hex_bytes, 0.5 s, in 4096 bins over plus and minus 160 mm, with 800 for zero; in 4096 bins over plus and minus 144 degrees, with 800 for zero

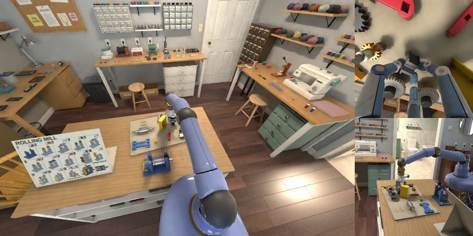R -50 741 684, 0 100 1, -99 0 -16, 26, tips 0 -30 150, 14 9 147, -14 9 146. Base. Camera 784, 0 72 70, 100 0 0

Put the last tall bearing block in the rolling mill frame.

7EF7FD59B8027FA800ED2800800800800800800800800800800800800
